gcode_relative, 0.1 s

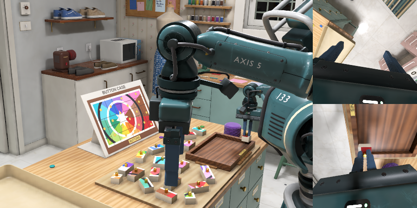R 121 -608 947, 0 1 -100, 97 -22 -1, 11. L 372 452 1290, 0 0 -100, 0 100 0, 110. Base. Camera 328 1016 1569, 13 -95 -30, -99 -15 2

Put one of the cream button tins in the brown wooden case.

T1 G91 G1 X1.3 Y-2.7 Z0.2 A0.0 B0.0 C0.0 S0.0
